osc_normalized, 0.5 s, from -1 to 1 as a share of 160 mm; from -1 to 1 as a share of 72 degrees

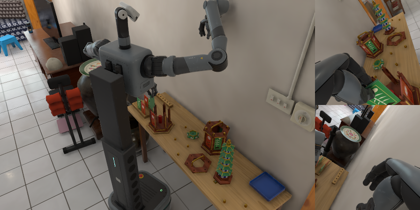R 520 -222 750, 1 -1 -100, 40 92 0, 38, tips 17 20 123, 26 74 125, 6 74 124, -13 40 67. L 335 94 274, 2 -11 -99, -23 97 -11, 0, tips 16 -38 123, 24 -53 125, 6 -54 124, -13 -42 57. Base. Camera -812 -994 1345, 60 54 -59, 65 -76 -4

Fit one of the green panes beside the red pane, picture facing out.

[0.000, 0.000, 0.000, 0.000, 0.000, 0.000, 0.20, 0.000, 0.000, 0.000, 0.000, 0.000, 0.000, 0.000, 0.000, 0.000, 0.000, 0.000, 0.000, 0.001, 0.001, -0.050, 0.000, 0.000, 0.000, 1.00, 0.000, 0.000, 0.000, 0.000, 0.000, 0.000, 0.000, 0.000, 0.000, 0.000, 0.000, 0.000, 0.000, 0.000, 0.000]
